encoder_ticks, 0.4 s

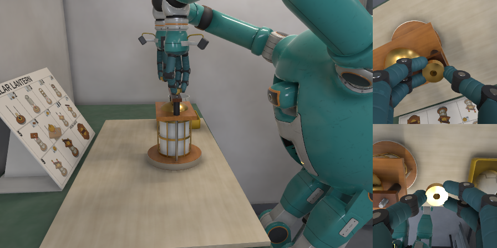R joints 125 62 -79 95 -71 96 -34, 508 -147 251, 0 -1 -100, 8 -100 1, 18, tips 0 -18 145, 12 18 146, -12 17 146. L joints 143 53 -100 94 -58 82 128, 485 66 253, 0 -1 -100, 46 89 -1, 19, tips 0 18 145, 12 -17 146, -12 -18 146. Torso joints 409. Base. Camera 549 830 403, -11 -94 -31, -99 11 1
3472,2759,1153,3127,1244,3141,1664,18,0,-18,145,12,18,146,-12,17,146,3670,2650,914,3123,1389,2980,3499,19,0,18,145,12,-17,146,-12,-18,146,409,0,0,2048

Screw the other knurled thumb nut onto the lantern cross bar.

3472,2711,1209,3116,1242,3182,1157,4,0,-2,138,12,3,141,-12,5,142,3682,2649,901,3123,1397,2974,3494,4,0,3,139,12,-6,142,-12,-6,142,408,0,0,2048
